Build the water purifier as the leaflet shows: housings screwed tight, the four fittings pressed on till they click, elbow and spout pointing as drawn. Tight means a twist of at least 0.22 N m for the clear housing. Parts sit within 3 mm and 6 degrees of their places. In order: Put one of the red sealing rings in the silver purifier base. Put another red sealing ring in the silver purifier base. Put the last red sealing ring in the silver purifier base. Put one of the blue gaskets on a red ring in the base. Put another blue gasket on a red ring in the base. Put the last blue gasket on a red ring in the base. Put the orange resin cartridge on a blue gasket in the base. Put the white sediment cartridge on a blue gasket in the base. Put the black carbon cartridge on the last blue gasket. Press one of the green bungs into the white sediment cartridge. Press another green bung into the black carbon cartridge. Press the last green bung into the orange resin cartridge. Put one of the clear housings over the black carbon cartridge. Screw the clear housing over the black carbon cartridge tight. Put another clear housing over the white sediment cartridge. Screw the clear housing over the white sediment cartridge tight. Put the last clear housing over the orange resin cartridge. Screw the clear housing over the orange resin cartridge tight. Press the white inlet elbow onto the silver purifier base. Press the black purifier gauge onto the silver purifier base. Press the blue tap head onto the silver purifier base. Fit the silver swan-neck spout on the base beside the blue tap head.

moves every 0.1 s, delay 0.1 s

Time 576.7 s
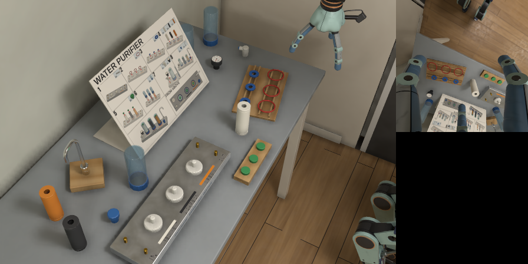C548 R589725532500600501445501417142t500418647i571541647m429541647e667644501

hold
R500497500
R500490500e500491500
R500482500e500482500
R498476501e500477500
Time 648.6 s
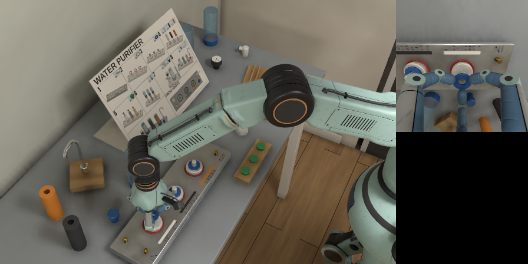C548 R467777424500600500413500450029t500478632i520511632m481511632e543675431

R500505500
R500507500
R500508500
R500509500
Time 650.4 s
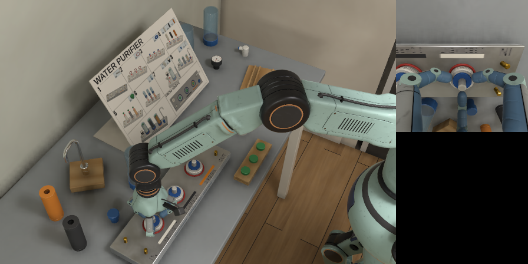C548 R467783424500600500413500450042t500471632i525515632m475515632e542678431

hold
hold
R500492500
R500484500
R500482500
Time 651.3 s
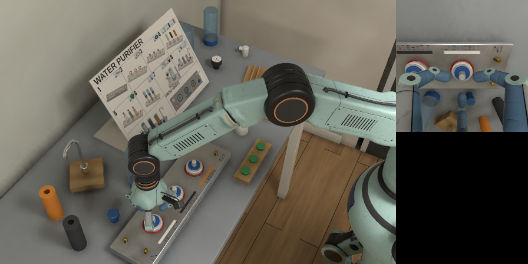C548 R467776424500600500413500450045t500469633i526515632m474515632e544674431

hold
Rt500499500i501500500
Rt500494506i506503506m494503506
Rt500479514i519511514m481511514
Rt500466514i530517514m470517514
Rt500458507i533520508m466520508
Rt500471501
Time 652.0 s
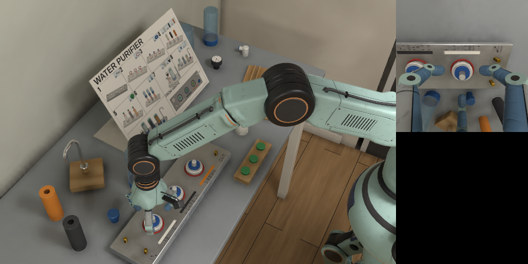C548 R467776424500600500413500450086t500449646i544525646m456525645e544674431

Rt500483498i516509498m484509498
Rm493504499
hold
hold
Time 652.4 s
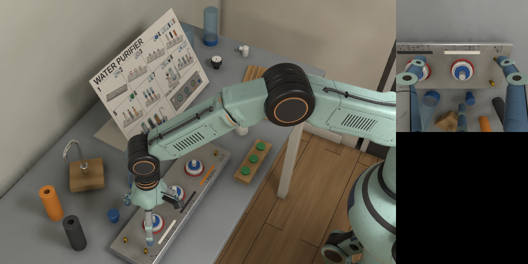C548 R467776424500600500413500450142t500418647i570540647m430540647e544674431

R500489504500501500500t500506500i494497500m505497500
R500477508500502500500t500514500i489494500m510494500
R500469516500503500500i489494500m510495500
R501465523500504500500t500509500i490494500m509495500
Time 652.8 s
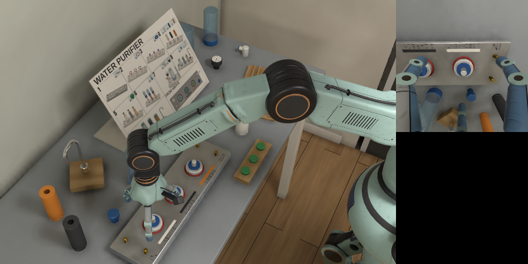C548 R467771426500600500413500451134t500425647i565537647m435538647e545671432

R501464528500505500500t500506500i490494500m509495500
R501466531500505500500i490494500m509495500
R501468531500505499500t500505500i490494500m509495500
R501469530500505499500t500506500i490494500m509495500
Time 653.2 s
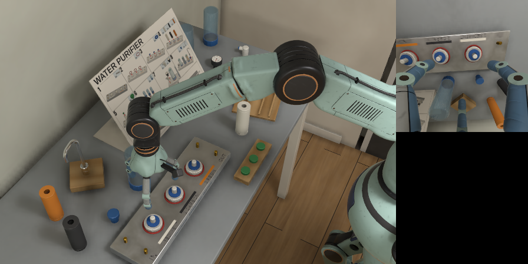C548 R468756437500600500410499457108t500435647i552530647m446531647e549663438

R501475524500503500500t500508500i490494500m509494500
R501481518500502500500t500509500i490494500m509494500
R500490509t500509500i489494500m510494500
R500497503t500508500i489494500m510494500
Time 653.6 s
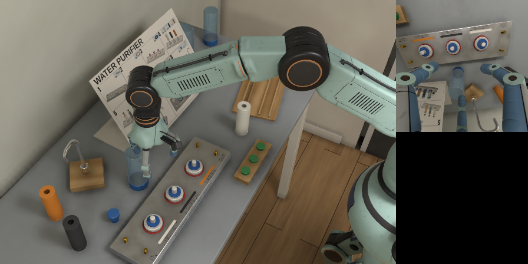C548 R468744448500600499407500462085t500444647i540523647m457525647e552659443

Rt500508500i495498500m511494500
Rt500511500i495498500m505497500
Rt500512500m505497500
Rt500505500i499499500m502499499
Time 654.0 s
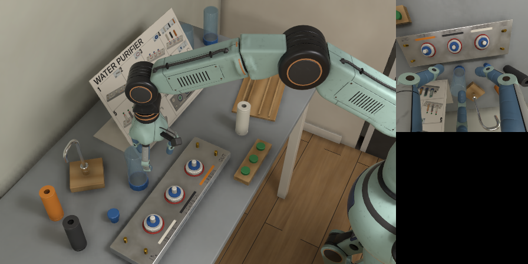C548 R468744449500600500407500463063t500455647i531519647m468518647e552659444

Rt500503499i494496499m508496498 B501502500
Rt500505500i500499500m501500500 B502505500
Rt500504499i497498499m503498499 B503509500
Rt500503500i502501500m498501500 B505512500
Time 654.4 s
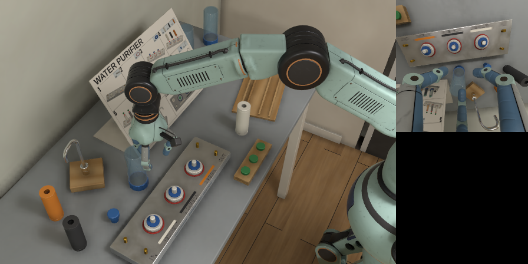C548 R468743448500600500407500463051t500463647i527516646m473516646e551659443

Rm498501500 B507516499
B508520499
B509523500
B510525500
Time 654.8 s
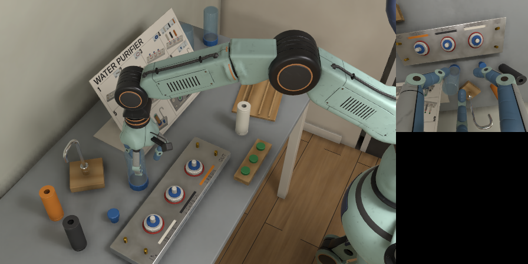C548 R462744444500600499407500463051t500466646i529516646m471517646e545659439

B511528499
B512530499
B513532499
B514534500
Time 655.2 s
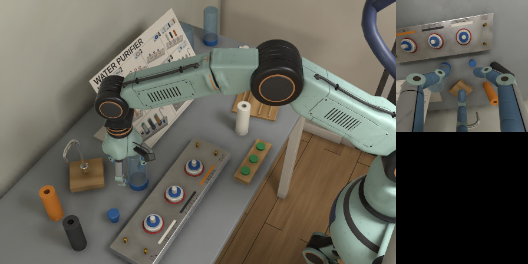C548 R452744436500600500407500463051t500466646i529517646m471517646e535659431

B515536500
B515537499
B515538499
B515538499
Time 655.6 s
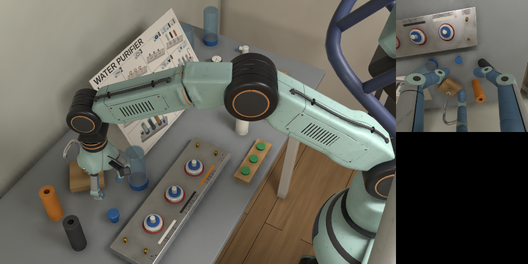C548 R439744426500600500407500463051t500466646i529517646m471517646e522659420

B516538499
B516538499
B515538499
B515537499
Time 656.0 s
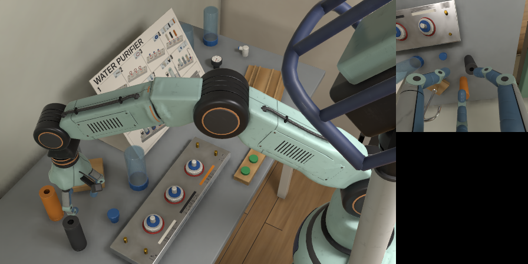C548 R424744415500600500407500463051t500466646i529517646m471517646e508659409

R501500499 B514535500
B514534500
B513531499
B512529499
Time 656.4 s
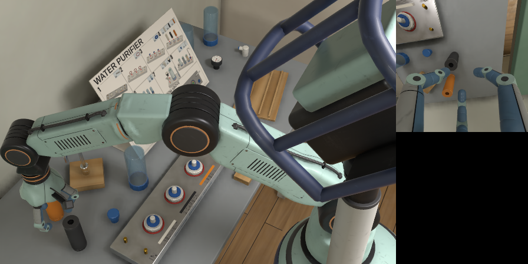C548 R411744405500600500407500464051t500466646i529517646m471517646e494659399

B511527499
B509524500
B508522500
B507519500
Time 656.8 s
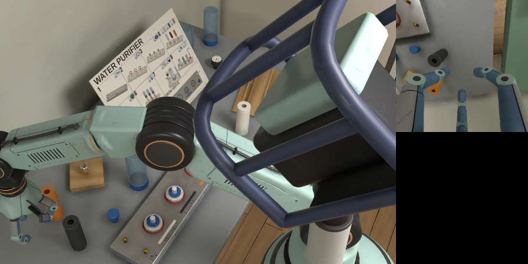C548 R401744397500600500407500464051t500466646i529517646m471517646e484659391

B506515499
B505511499
B504507500
B502504500
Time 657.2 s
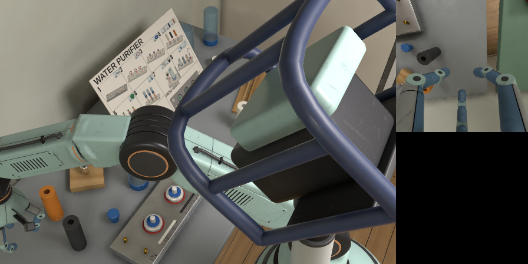C548 R395744393500600500407500464051t500466646i529517646m471517646e478659386

hold
hold
hold
hold
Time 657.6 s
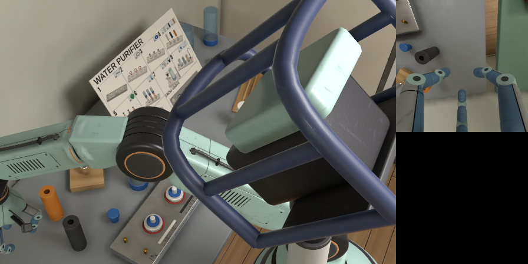C548 R394744392500600500407500464051t500466646i529517646m471517646e477659386

hold
hold
hold
R501503514500502500500
R502505530500504500500
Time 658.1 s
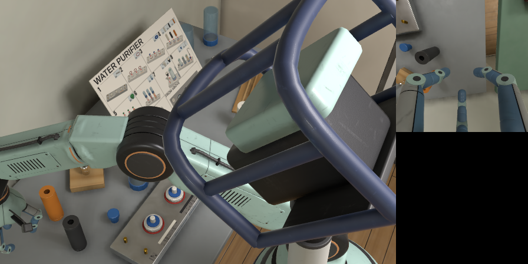C548 R394744393500600500407500464051t500466646i529517646m471517646e477659386

R502508542500506500500
R503509549500508500500
R503510552500509500500
R503510551501509500500
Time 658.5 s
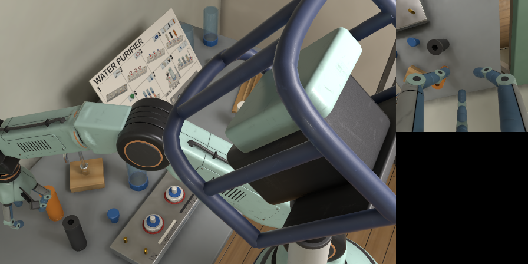C548 R395747412500600499403500474052t500466646i529517646m471517646e477662394

R503512550501509500500
R503516547500509500500
R502520535500507500500
R501521521501504501500
